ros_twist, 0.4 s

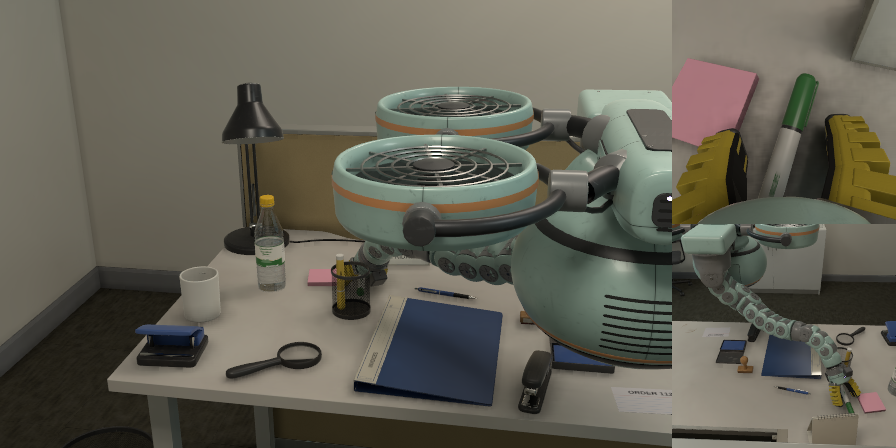R 547 495 17, 58 39 -71, 56 -83 0, 57. Camera -1103 185 775, 91 20 -35, 21 -98 -3

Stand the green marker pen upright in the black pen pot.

twist: {linear: {x: 0.000, y: 0.002, z: 0.000}, angular: {x: 0.00, y: 0.00, z: 0.00}}
gripper: {position: 0.016}
